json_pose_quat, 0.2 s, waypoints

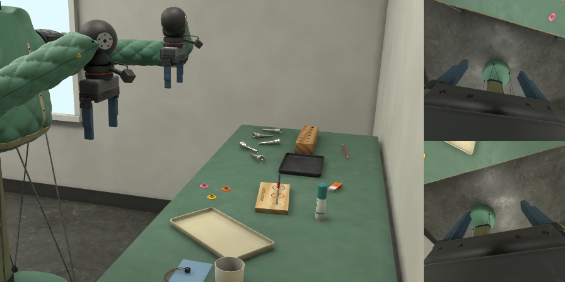R 641 -395 1081, 0 0 -100, 0 -100 0, 110. L 616 179 1099, 0 0 -100, 0 -100 0, 110. Camera 1203 -1436 1391, -26 92 -28, 96 27 2
{"right": {"position": [0.641, -0.395, 1.081], "rotation": [0.000, -1.000, 0.000, 0.001], "gripper": 0.110}, "left": {"position": [0.616, 0.179, 1.099], "rotation": [0.001, -1.000, 0.000, 0.000], "gripper": 0.110}}

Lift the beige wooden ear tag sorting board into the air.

{"right": {"position": [0.641, -0.394, 1.081], "gripper": 0.070}, "left": {"position": [0.615, 0.180, 1.099]}}
